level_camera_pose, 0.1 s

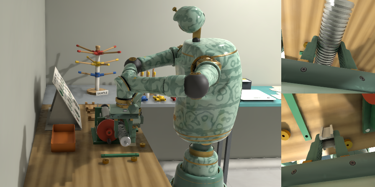R -7 648 1690, 0 100 1, -18 -1 98, 24. L -45 538 1446, -1 100 0, -98 0 -18, 41. Base. Camera 708, 1 25 97, 100 -5 0
R498662672500600501482499598024 L489635612499600500402500482041 B500500500

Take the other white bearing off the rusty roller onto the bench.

R499668671499600500482500598012 L489634612499600500402499482027
